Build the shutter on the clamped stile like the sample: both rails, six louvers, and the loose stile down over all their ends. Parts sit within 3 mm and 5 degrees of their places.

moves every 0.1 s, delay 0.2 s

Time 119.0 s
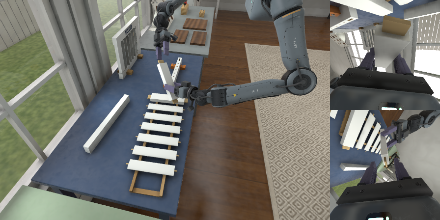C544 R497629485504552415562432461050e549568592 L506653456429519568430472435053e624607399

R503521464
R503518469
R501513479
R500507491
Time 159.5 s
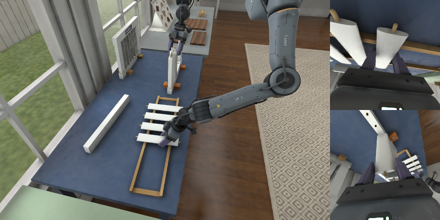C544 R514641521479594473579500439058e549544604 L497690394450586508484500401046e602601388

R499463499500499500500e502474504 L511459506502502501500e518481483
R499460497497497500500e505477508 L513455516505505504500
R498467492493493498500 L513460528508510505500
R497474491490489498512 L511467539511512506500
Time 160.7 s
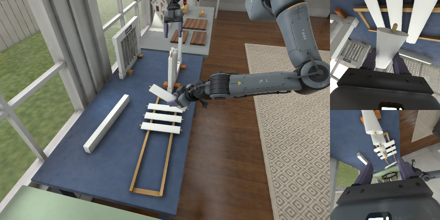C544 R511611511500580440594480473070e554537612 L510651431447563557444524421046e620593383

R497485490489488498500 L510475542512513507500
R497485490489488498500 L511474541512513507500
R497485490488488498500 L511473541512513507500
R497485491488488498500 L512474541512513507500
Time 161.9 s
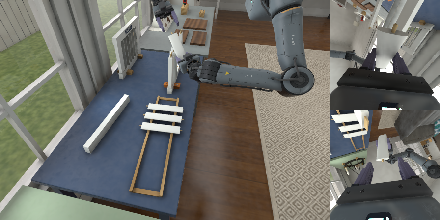C544 R508595501538549421592472527070e548541601 L523622477476516596408529472046e612601388

hold
hold
hold
R503505493
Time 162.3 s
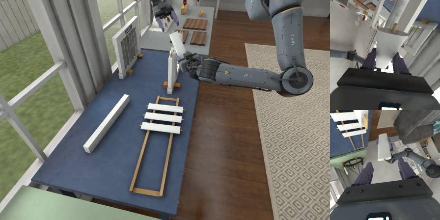C544 R508595501538549421592471527070e548540600 L523622477476516596408529472046e612601388

R506509485499500500500
R510514476499499500500 L500500500
R511516472
R510515475e497507488 L500500500501500501500
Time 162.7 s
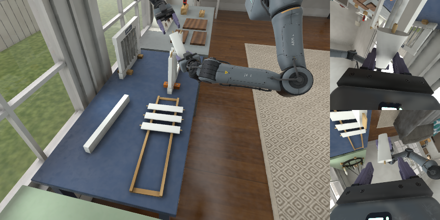C544 R510599495539548421592472528070e547544597 L523622477476516596408529472046e612601388

R508510483e498505493
R505505492
hold
hold
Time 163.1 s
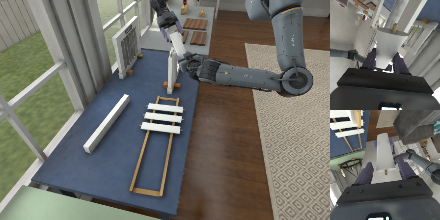C544 R514603487539548421592472528070e546547593 L523622477476515596408528472046e612601388

R499500501500500500460
R499500501500500500460
R500500500500500500460
hold
R500500500500500500460
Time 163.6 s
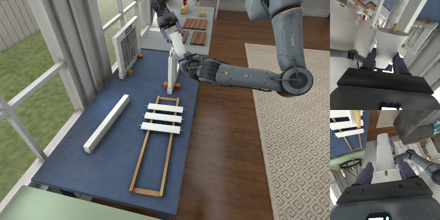C544 R514603487539548421592472528070e546547593 L523622477476515596408528472046e612601388

R500500500500500500460
R499500500500500500490 L500499500
R499500500500500501490
R500500500500500501490 L500500500500501500500
hold
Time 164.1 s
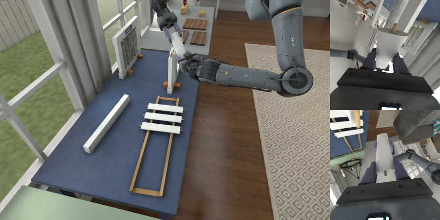C544 R514603487539548421592472529047e546547593 L523622477475515596408528472046e612601388

R500500500500500500500
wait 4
L500500500500500500519
hold
hold
hold
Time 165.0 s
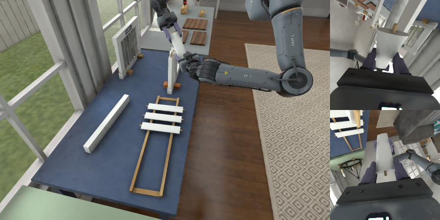C544 R514603487539548421592472528047e546547593 L523622477476515596408528472046e612601388

hold
hold
L502499495
L504497486
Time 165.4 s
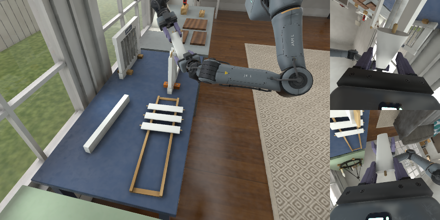C544 R514603487539548421592472528047e546547593 L523622477476515596408529472065e612601388

R502502501501501500500 L506497474499500499500
R505505504503504501500 L507498461498498499500
R510508508506507501500 L505504457496495498500
R515512512510510501500 L500514462493492495500
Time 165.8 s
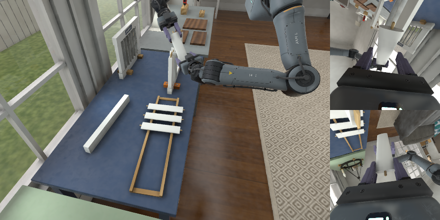C544 R515604488536550421593472525047e547547596 L525621466475517595409529471065e616596384

R516514515512512502500 L495521469490489493500
R514515517512513503500 L492524474489488493500
R513515518512513503500 L491525477489488493500
R511514518512513502500 L491525477489487493500
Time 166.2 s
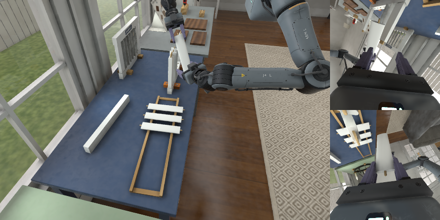C544 R522611495519565427596473501047e551547606 L523630450462534586419532451065e623591382

R509514519512513502500 L492524477489487493500
R508515519512513502500 L492524477488488493500
R507515519512513502500e503490506 L492524477488488493500
R506515519512513502500e501490503 L492524476489487494500
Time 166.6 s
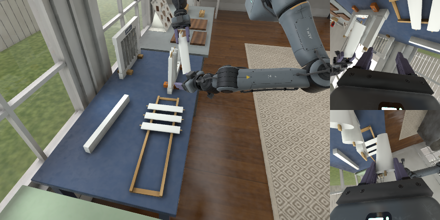C544 R526617502504577436595477480047e554545613 L520640442453550572431530434065e626591383

R506514520513513502500 L493524476489487493500
R507514520513513502500 L493524476489488493500
R506514520512513503500 L492524476488488493500
R506514521512513503500 L493524476488488493500
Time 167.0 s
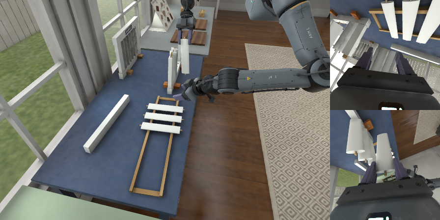C544 R528623511490587452589486457047e554541613 L517650431447566553448524418065e626591384

R499514525511512502500 L494523476489488493500
R485515531509510502500 L494523475489487493500
R475514532507507501500e503499505 L493524476489487493500
R473510526e503498505 L493524477489488493500
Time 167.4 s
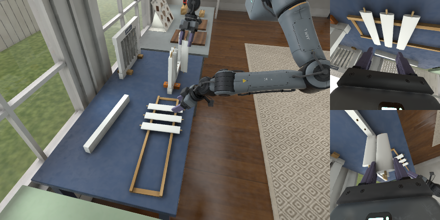C544 R526630524479593471580499440047e554541613 L513662419447580527469512406065e623593384

R477505517 L492525479490489494500
R485503510 L490526485492492496500
R493502505 L491522492495496497500
R497501503 L494514498
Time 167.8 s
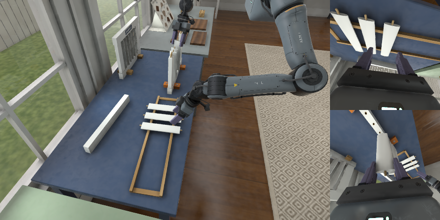C544 R517633531479594473579500439047e555540615 L510672411451586510483502402065e617597385

R498500501 L496507500500499500500
L498505501
hold
hold
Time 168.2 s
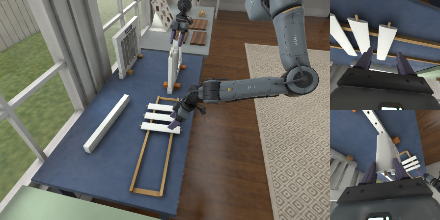C544 R517633531479594473579500439047e556541615 L508677411452587508484500401065e614599387

hold
hold
R500506500 L496507501
R500512500 L492514502
R500512501499500501500 L487523504499501500500
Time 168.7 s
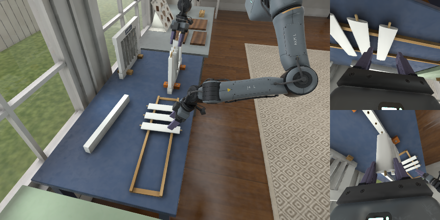C544 R517634531479594473579500439047e556541615 L507678411452587508484500401065e613600387

R500510500 L484528505
R500511501500500500500 L486525504
R500512500 L490518502
R500508499 L495509500
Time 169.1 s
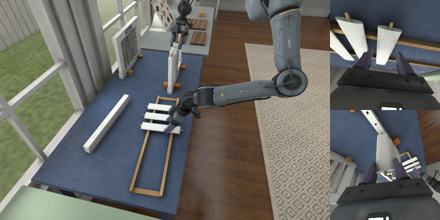C544 R517638532478594472579500439047e556545615 L502687413452587508484500401065e607605392

hold
hold
hold
R501501500500500500511 L500500500500500500460
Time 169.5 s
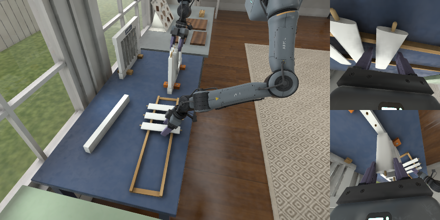C544 R516641531478594472579500439047e555546615 L500691413452587508484500401065e605606393

L500500500500500500460
L500500500500500500460
hold
L501500500500500500460
R500501500 L501500500500500500460
R500498500 L500498500500500500490
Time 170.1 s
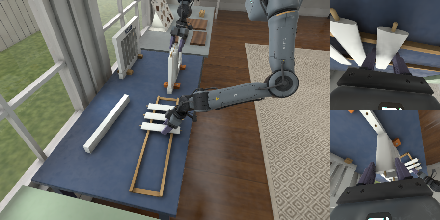C544 R517641531478594472579500439058e556546615 L500691413452587508484500401047e605607393

R500491500 L502490500500500500490
R499481500e500486501 L506479499501500500490e507488490
R499469500e502478503 L510465501502502501500e505490493
R499461498499499500500e503476504 L512455506503504502500e517481484
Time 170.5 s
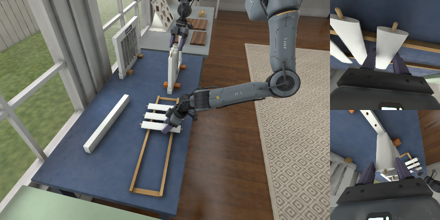C544 R517637532478594472579500439058e556544615 L501686413452587508484500401046e607604391

R498463493495495499500 L513457518506507504500e517480483
R497470487492490498512 L512462527510511506500
R495478484490488497500 L509469533512513507500
R495483483489488497500 L508474533512513507500
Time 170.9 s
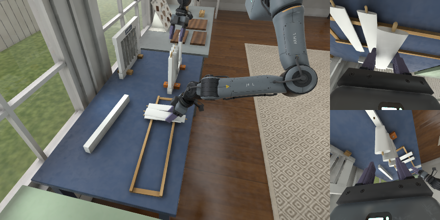C544 R516622528482592464583495445058e558536618 L506668420448583521473508404046e614597385

R495485483488488498500 L507475533512513507500
R495486483488488498500 L508475533512514507500
R495486484489488498500 L508475533512513507500
R495485484489488498500 L509475533512513507500
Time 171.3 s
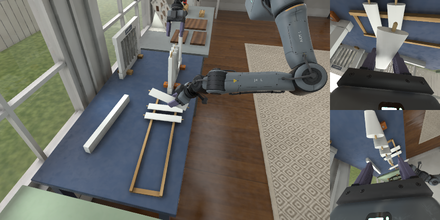C544 R513614520495583445592483466070e558538619 L511655436447570549451521416046e618595385

R495485483488488498500 L509475534512513507500
R496485484488488498500 L509475533512513507500
R496485484489488498500 L509474532511513508500
R495485484489488498500 L509474532511513507500
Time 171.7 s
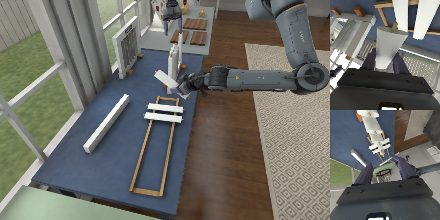C544 R511608514507574433596476484070e556540616 L514645449451556567435528429046e620596385

R495485484489488497500 L510474532512514507500
R496484485489488497500 L510474532512514507500
R496484486489488498500 L510475531512513507500
R496486487489489498500 L510475530512513507500
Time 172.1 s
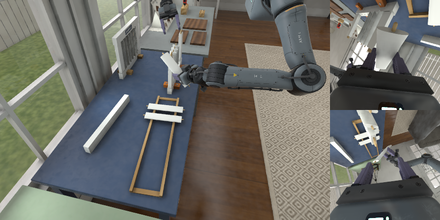C544 R509601507523561425596472507070e552541609 L518634463462538584419531450046e617597386

R497489489491491498500 L509478526510511506500
R498491491494493499500 L508482521508509505500
R499494494496496500500 L506488515506506503500
R499497497498498500500 L503493508503504502500
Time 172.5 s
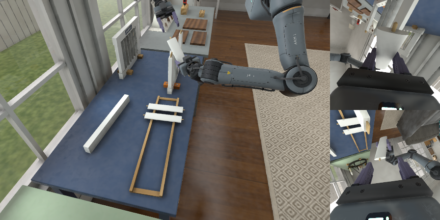C544 R508595502536550421593472525070e549542602 L523624476475520595409529470046e612600387

R499499499499499499500 L502497504
R500499499499499499500 L500498502501501500500
R500500500 L500499501501500500500
hold
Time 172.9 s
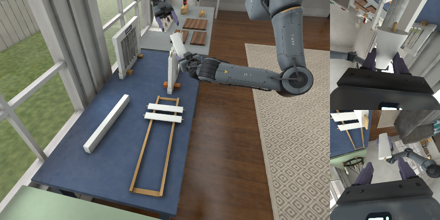C544 R508595501538548421592471527070e548542600 L523622477478518596408528473046e611600388

hold
hold
R504505493
R508510485500500501500
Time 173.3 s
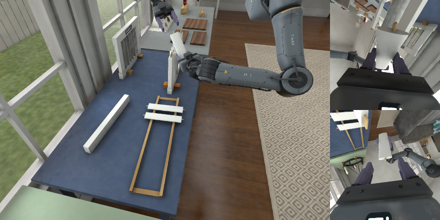C544 R508595501538548421592471527070e548542600 L523622478477517596408528473046e611600388

R512515476
R513517472e497511489
R511515476
R508511483
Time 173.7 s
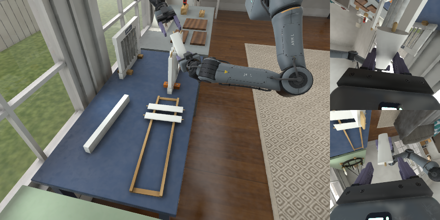C544 R512601492538548421592472527070e547546597 L523622477477518596408528473046e611601388

R504506492
hold
hold
R500500500500500500460
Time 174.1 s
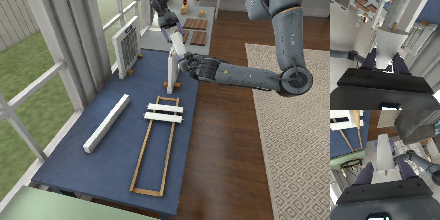C544 R514604488538548421592472527070e546548594 L523622478477517596408528473046e611601388

R500500500500500500460
R500500500500500500460
hold
R500500500500500500460
R500500500501500500460
R500500500501500500490
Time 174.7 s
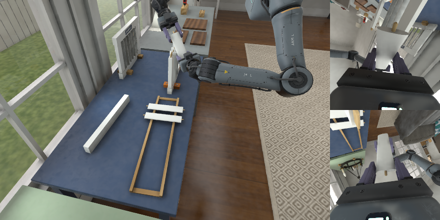C544 R515604487538548421592472527047e546548595 L523622477477518596408528473046e611601388

R500500500500500500490
R500500500500500500490
hold
hold
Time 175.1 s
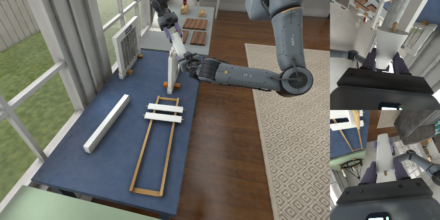C544 R515604488538548421592472527047e546548594 L523622478477517596408529473046e611601388

hold
hold
L500500500500500500519
hold
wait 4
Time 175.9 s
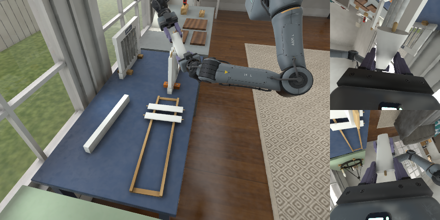C544 R515604487538549421592472527047e546548594 L523622478477517596408529473065e611601388

L501499495
L503498486
R502502502501502500500 L506497473499500500500
R506504505503504501500 L508497461498498499500
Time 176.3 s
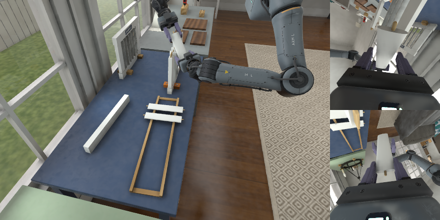C544 R515604488538549421592472527047e546548594 L524622475477517596408529473065e612599387

R511508511506507501500 L506504460495495497500
R515512517509510502500 L500514469492491495500
R516514522511512502500 L495521478490489494500
R515514524512513502500 L493524484489488493500
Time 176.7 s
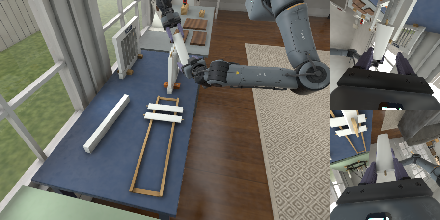C544 R519607492529556423595472515047e550549603 L526624459471526592412530464065e620592383

R513515523513513502500 L492525485489487493500
R511515523512513502500e512491520 L493525486489487493500
R510515525512513502500e509492517 L493524486489488493500
R508514526513513503500e508494514 L493524486489488493500
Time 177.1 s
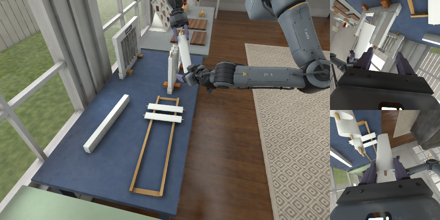C544 R525615504509572432596475487047e555547614 L522636451457546578426531441065e625592384

R508514526513513503500e506493511 L493524485488487493500
R508514526512513502500e505492509 L494524485488487494500
R507514526512512502500 L494524485489488494500
R507514526512513502500 L494524485489488493500
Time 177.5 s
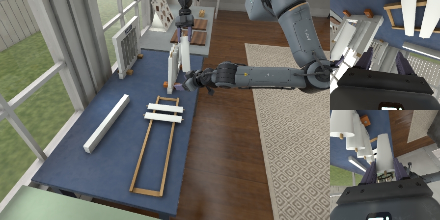C544 R529620514496583444593483467047e559544620 L520645446450561562439526425065e626593385

R507513526512513502500 L494523484489488493500
R507513527512513502500 L495523484489488493500
R499514531511512502500 L495523484489487493500
R485515535509509502500e504496505 L495523485488487493500
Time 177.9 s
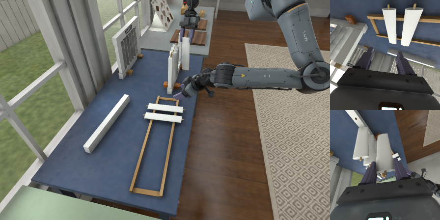C544 R532627527482592464583495445047e560542621 L517657438448576539459517410065e624596386

R475513534506506501500 L494524485488488493500
R473510527 L493525485489488493500
R479506517501501500500 L493525487491489494500
R487503510 L492525491493492496500
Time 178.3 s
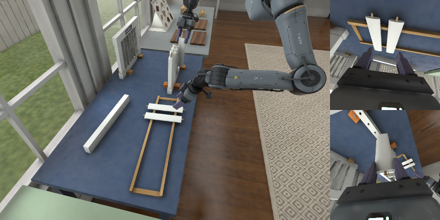C544 R522632540479594473579500439047e562542624 L514668431451586515478505403065e619600389

R492502505 L492522495495496498500
R496501502 L494515499
L496508500
R500500500 L498503500
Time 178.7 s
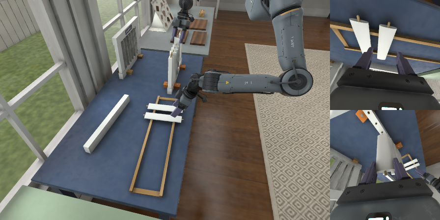C544 R519633542479594473579500438047e562542624 L511676430453588508483500401065e615604392

L499501500
hold
hold
R500506500500499500500 L496507501
R501512501 L492515503
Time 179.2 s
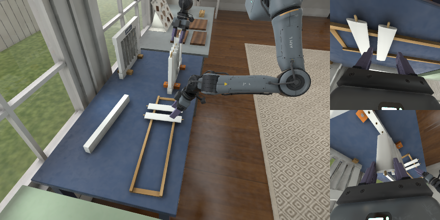C544 R519633542479594473579500438047e562542624 L511676429453588508483500401065e615605393

R501512501 L487523505500499500500
R500510501 L484529505
R500511501 L486526504
R500511500e499505498 L490518502
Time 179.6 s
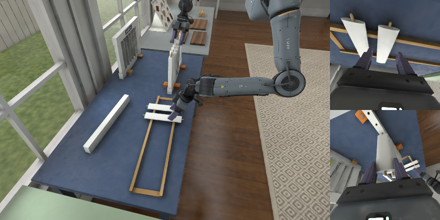C544 R519637542479594473579500439047e562545624 L507684431453588507484500401065e610609397

R500508500e499501499 L496509500
hold
L500500500
hold
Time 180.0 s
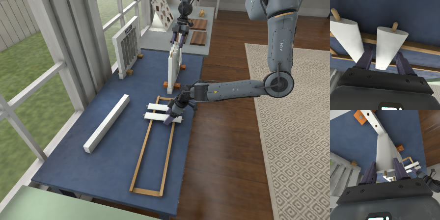C544 R519640543479594473579500439047e562546624 L503691432453588507484500401065e607611399

R501502500500500500511 L500500500501500499460
L500499500501500499460
L500499500500500500460
hold
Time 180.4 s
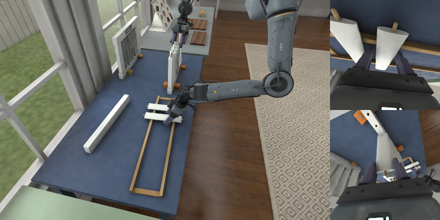C544 R519640543479594473579500439047e562546624 L503691432454588508484500401065e606611399

hold
L500500500500500500460
R499499500 L500500500500500500490
L500500500500500500490
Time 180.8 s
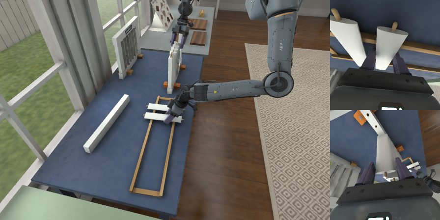C544 R519641543479594473579500439058e562547624 L503691432453588508484500401047e607611399

R500498500 L501498500500500500490
R500491500 L503490499
R500482500 L505479499
R500469499 L509465501501502501500
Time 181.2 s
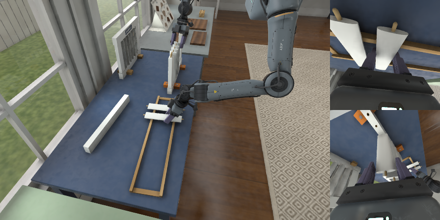C544 R519639543479594473579500439058e562546624 L504689432453588508484500401047e607610399

R499460498499499500500 L512455505503504502500
R497463490495495499500e503482502 L512456512507507504500
R495471483492490498512e501487500 L509462519510511506500
R494478479490488498500 L507469523512513507500
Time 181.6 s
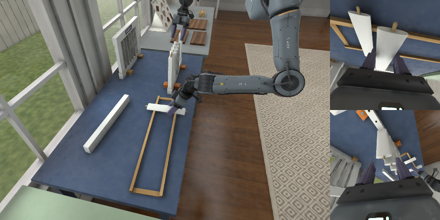C544 R518624541480593469581498442058e564538626 L508672434451586515478504403047e613606393

R493483477488488498500 L506473524512513507500
R494487477488488497500 L506476525512513507500
R494485477489488498500 L506475524512513507500
R494485478489488498500 L506475524512513507500
